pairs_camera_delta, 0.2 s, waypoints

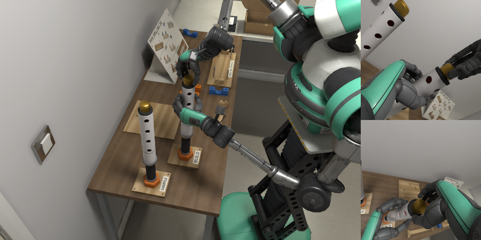R 28 -147 1092, -2 71 70, -73 -49 47, 45, tips 14 17 125, 21 76 126, 4 77 125, -12 76 122, -28 78 109. L 25 -86 1149, -9 -71 70, 100 -6 7, 42, tips 15 -14 125, 21 -71 125, 4 -72 125, -12 -72 121, -27 -69 109. Base. Camera 1114, 1 -71 -70

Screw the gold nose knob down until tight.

R: position x=+0 y=-1 z=+1 rotation rx=+0.4 ry=-22.0 rz=-21.9 grip=+1 thumb thumb_x=+0 thumb_y=+0 thumb_z=+0 index index_x=+0 index_y=+0 index_z=+0 middle middle_x=+0 middle_y=+0 middle_z=+0 ring ring_x=+0 ring_y=+1 ring_z=+0 little little_x=+0 little_y=+1 little_z=+0 | L: position x=+0 y=-1 z=+0 rotation rx=+0.1 ry=+0.2 rz=-0.3 grip=-14 thumb thumb_x=+2 thumb_y=-33 thumb_z=-8 index index_x=+0 index_y=+17 index_z=-4 middle middle_x=+0 middle_y=+9 middle_z=-3 ring ring_x=-1 ring_y=+5 ring_z=-1 little little_x=+0 little_y=+2 little_z=+0 | base forward=+0 left=+0 turn_left=+0.0
